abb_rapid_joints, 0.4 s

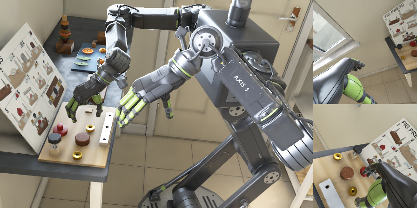R joints 85 18 -94 101 -133 77 -101, 505 19 78, 1 -2 -100, 99 17 0, 68, tips 15 5 124, 24 88 125, 6 88 125, -10 40 66, -21 39 60. L joints 100 79 -61 116 87 -94 36, 407 359 325, 0 -1 -100, -100 0 0, 96, tips 15 12 123, 21 -106 124, 4 -106 125, -13 -107 122, -28 -104 102. Torso joints 433. Base. Camera 613 987 806, -28 -78 -56, -96 26 13
T_ROB_R: MoveAbsJ [84.8,18.2,-94.5,100.8,-132.9,76.6,-100.9], vmax, fine, tool0;
T_ROB_R: g_MoveTo 67.7;
T_ROB_R: Set_thumb [14.8,5.2,124.3];
T_ROB_R: Set_index [23.8,87.9,125.1];
T_ROB_R: Set_middle [6.0,87.9,125.0];
T_ROB_R: Set_ring [-9.8,40.0,65.8];
T_ROB_R: Set_little [-21.1,39.4,59.7];
T_ROB_L: MoveAbsJ [99.7,79.2,-60.6,116.4,86.7,-94.2,36.0], vmax, fine, tool0;
T_ROB_L: g_MoveTo 96.0;
T_ROB_L: Set_thumb [15.1,12.0,123.1];
T_ROB_L: Set_index [21.1,-105.7,124.2];
T_ROB_L: Set_middle [4.0,-106.2,125.3];
T_ROB_L: Set_ring [-12.5,-106.9,121.5];
T_ROB_L: Set_little [-28.1,-104.4,102.2];
Set_torso [433.1];
Set_base [0.0,0.0,0.0];

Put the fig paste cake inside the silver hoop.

T_ROB_R: MoveAbsJ [83.0,8.2,-95.5,89.4,-133.9,73.7,-102.3], vmax, fine, tool0;
T_ROB_R: g_MoveTo 67.9;
T_ROB_R: Set_thumb [14.9,4.6,124.3];
T_ROB_R: Set_index [23.8,87.5,125.1];
T_ROB_R: Set_middle [6.0,87.5,125.0];
T_ROB_R: Set_ring [-9.9,40.2,65.8];
T_ROB_R: Set_little [-21.2,39.3,59.3];
T_ROB_L: MoveAbsJ [99.8,79.1,-60.6,116.5,86.7,-94.4,36.2], vmax, fine, tool0;
